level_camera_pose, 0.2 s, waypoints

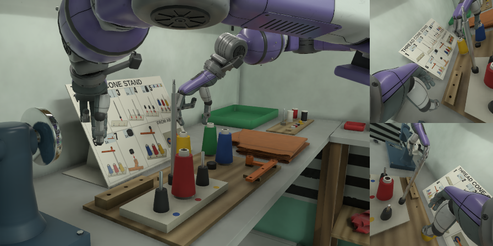R 24 188 901, 0 100 0, -99 0 -13, 49, tips 15 14 125, 24 78 125, 6 78 125, -10 40 66. L -178 178 684, 0 100 0, 26 0 -96, 35, tips 15 -22 124, 24 -72 125, 6 -72 125, -10 -40 66. Base. Camera 360, 0 21 98, 100 -1 0
R506547475500600500401500487049t500500500i500500500m500500500r500500500 L456545421500600500526500404035t500500500i500500500m500500500r500500500 B500500500

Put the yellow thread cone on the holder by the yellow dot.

R501552487500600500401500489049t499500500 Lr500500501
